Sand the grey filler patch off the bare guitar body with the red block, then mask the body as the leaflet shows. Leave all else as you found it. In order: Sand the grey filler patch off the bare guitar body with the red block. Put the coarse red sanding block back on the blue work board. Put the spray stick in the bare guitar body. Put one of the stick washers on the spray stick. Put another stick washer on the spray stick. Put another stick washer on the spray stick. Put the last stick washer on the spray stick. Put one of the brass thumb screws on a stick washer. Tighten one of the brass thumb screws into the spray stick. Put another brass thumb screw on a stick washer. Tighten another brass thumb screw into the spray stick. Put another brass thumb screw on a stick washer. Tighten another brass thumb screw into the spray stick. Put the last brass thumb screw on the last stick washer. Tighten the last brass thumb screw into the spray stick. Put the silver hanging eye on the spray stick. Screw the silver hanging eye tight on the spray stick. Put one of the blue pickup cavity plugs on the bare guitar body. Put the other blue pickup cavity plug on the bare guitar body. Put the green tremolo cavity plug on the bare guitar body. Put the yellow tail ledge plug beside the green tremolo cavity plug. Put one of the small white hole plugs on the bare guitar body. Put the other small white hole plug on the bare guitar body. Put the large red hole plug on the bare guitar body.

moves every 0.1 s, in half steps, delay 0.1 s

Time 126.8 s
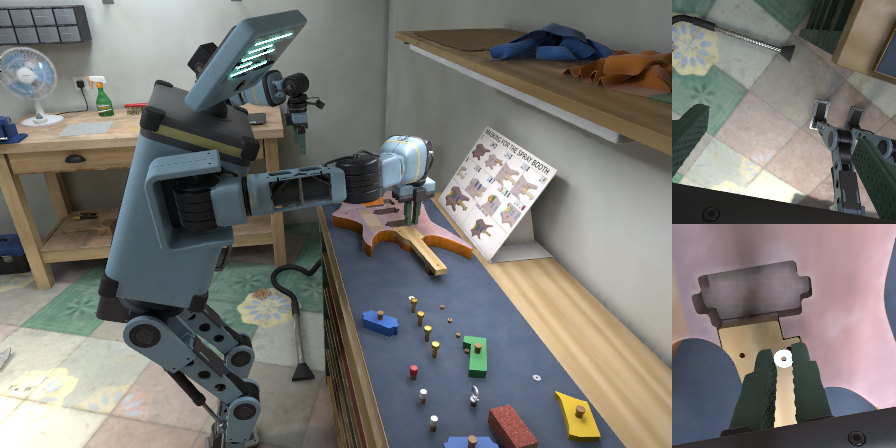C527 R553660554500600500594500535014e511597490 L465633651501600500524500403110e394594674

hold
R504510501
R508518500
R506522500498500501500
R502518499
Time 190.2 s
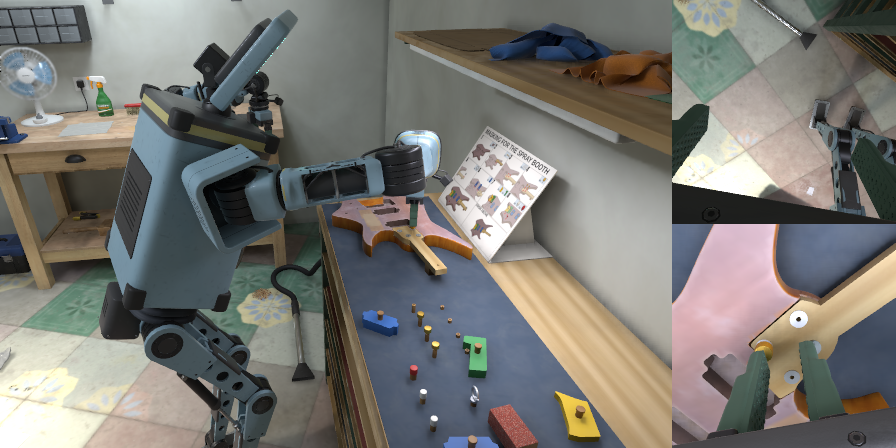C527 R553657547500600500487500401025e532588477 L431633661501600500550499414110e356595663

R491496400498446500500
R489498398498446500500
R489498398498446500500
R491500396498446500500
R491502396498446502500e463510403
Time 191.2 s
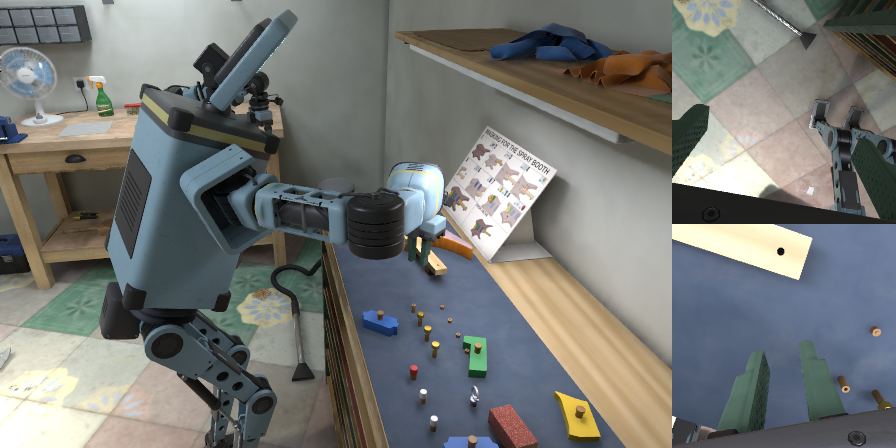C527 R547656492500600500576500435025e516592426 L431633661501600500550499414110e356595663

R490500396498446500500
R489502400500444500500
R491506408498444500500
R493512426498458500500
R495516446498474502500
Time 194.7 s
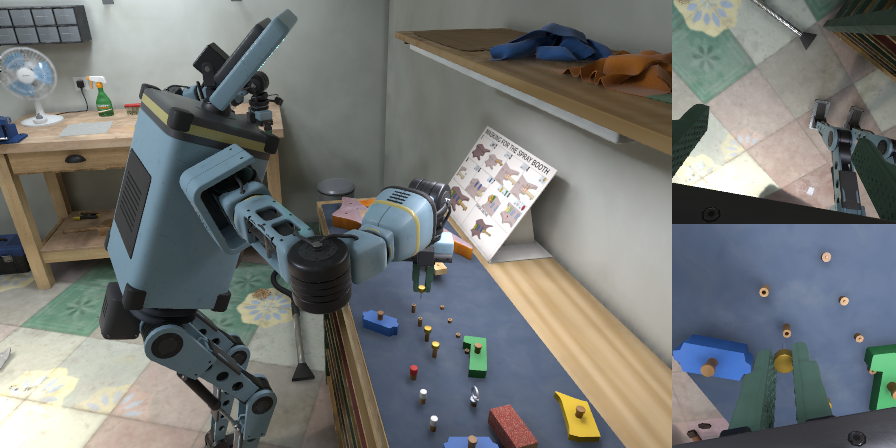C527 R543651463500600500600500494014e494602405 L431633660501600500550500414110e356595663

R501498596500444500500
R499500602500442500500e565464559 Le500502500
R499500604500442502500e567462567
R500498604502442500500e561464573
R499502604502442500500e559472579
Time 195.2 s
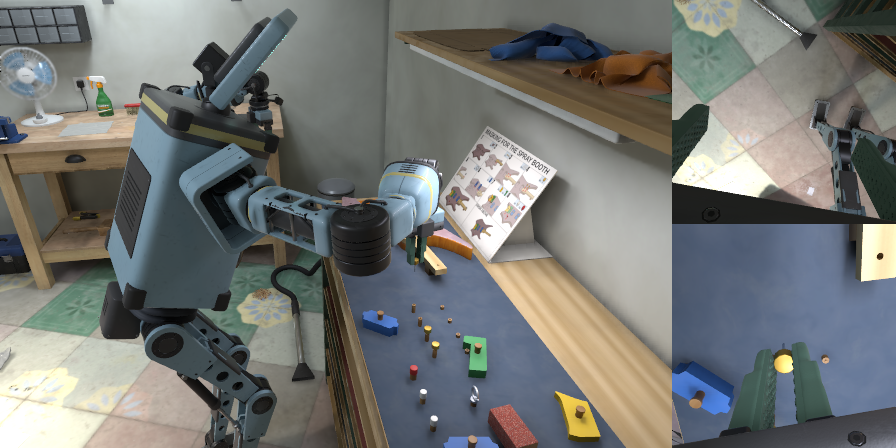C527 R543650488500600499590500544014e511593420 L431633661501600500550500414110e357595663

R499500604502442500500e553472585
R499502604500444500500
R501500604500444500500
R498500606500442500500
R499500604500442500500
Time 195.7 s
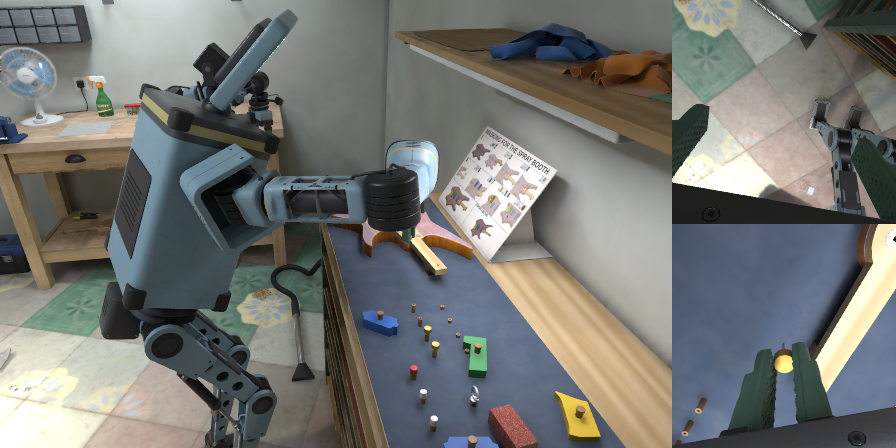C527 R544650514500600500559500581014e525587443 L431633661501600500551500414110e357595663

R499500602500444500500e525490598
R499502596502442500500e517490592
R499504588502444500500
R499510570502456500500
R499516552500472500500
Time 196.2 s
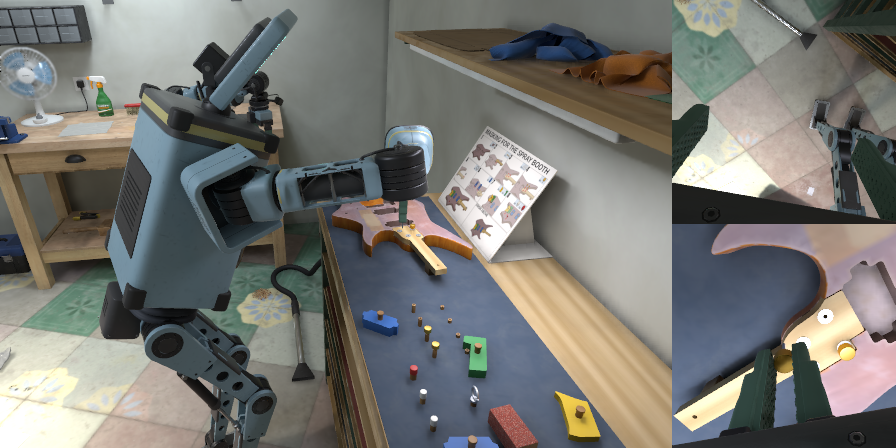C527 R544650543500600500504500600014e531585469 L431633661501600500551500414110e357595663

R500518532
R500518516500496500500
R500512506
hold
hold
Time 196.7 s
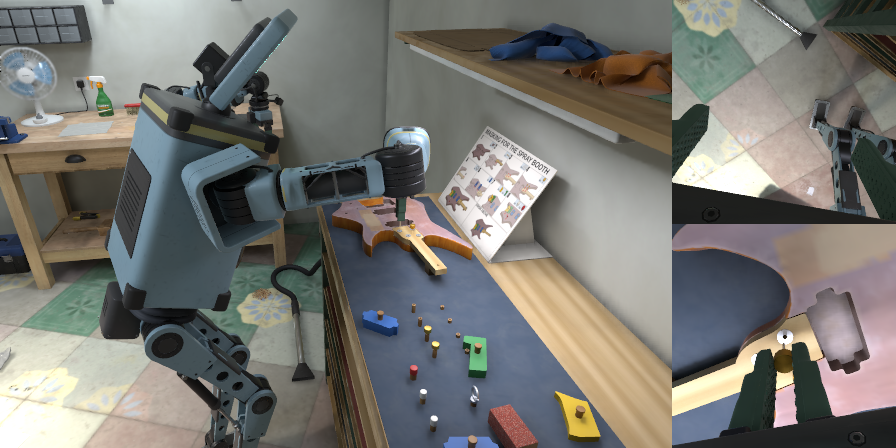C527 R544655551500600499490501600014e532588477 L431633661501600500550500414110e357595663

hold
R500504500
R500508500
R500512500
R500510500
R500508500
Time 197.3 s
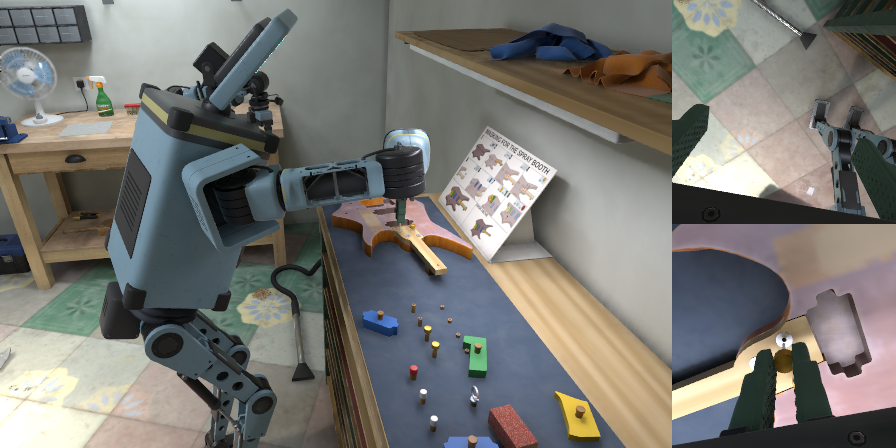C527 R544656551499600499490501600014e532589477 L431633661501600500551500414110e357595663

R500506500502500498500
R500506500
R502506500
R502508500
R500510500
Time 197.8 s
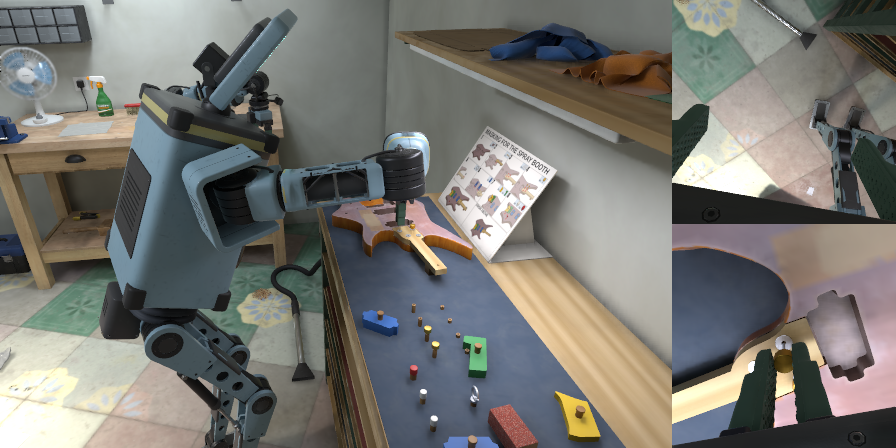C527 R544658551500600500490500600014e532590477 L431633661501600500551500414110e357595663

R500512500
R500512500
R500512500
R500510498
R500510498
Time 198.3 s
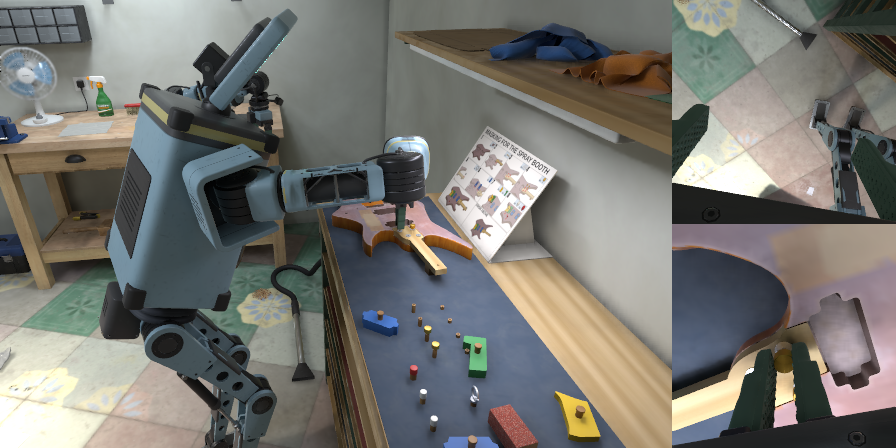C527 R544661551500600500490500600014e532591477 L431633661501600500551500414110e357595663

R500508500
hold
hold
R500506500500546502500e500494504
R502506500500592502500
R502506500500610500500
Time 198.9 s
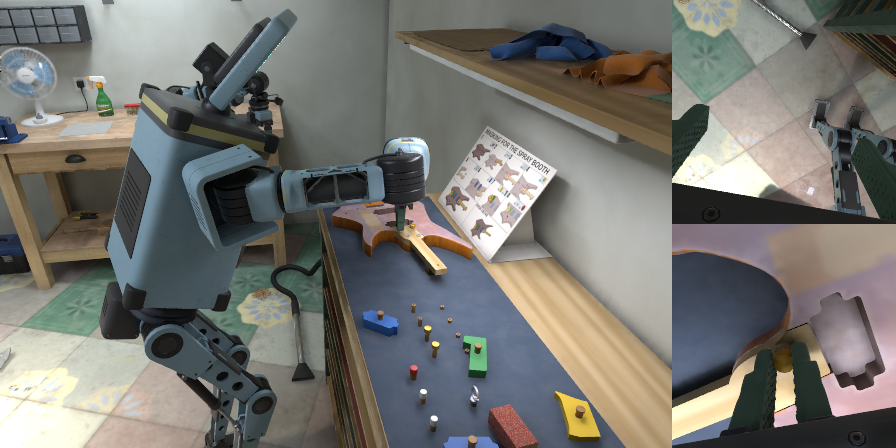C527 R544662551500600500503500600014e532591477 L431633660501600500550500414110e357595663

R502506500500612500500e500496506
R502506500500612500500
R502506500500612500500e498490502
R502506500500612500500
R502506500500612500500
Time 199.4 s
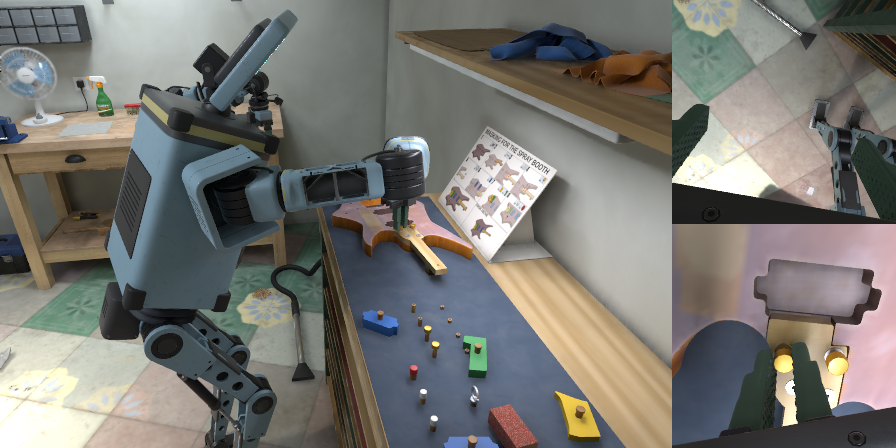C527 R544662551500600500587500550014e532590478 L431633661501600500551500414110e357595663

R502506500500612500500e500496504
R502506500500612500500
R502506500500612500500e498490500
R502506498502612500500
R502506498500612500500
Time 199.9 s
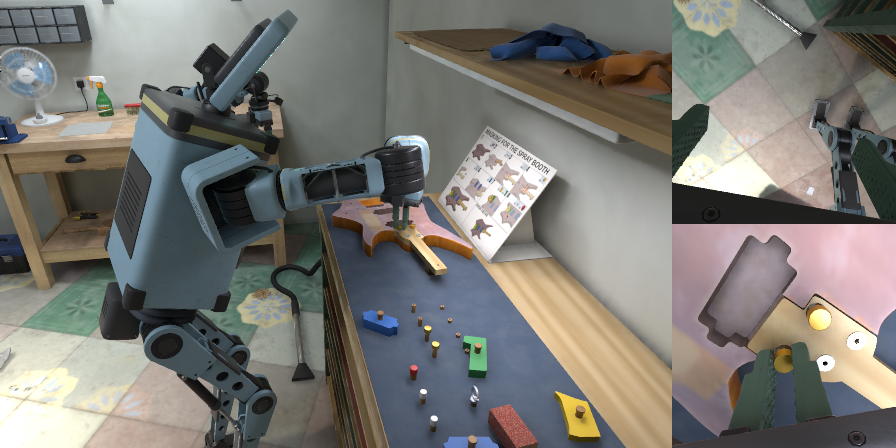C527 R544662551500600500587500450014e532588479 L431633661501600500550500414110e357595663

R502506498500612500500e498490502
R502506498500612500500
R502506498500612500500
R502506498500612500500e498490502
R502506498500612500500
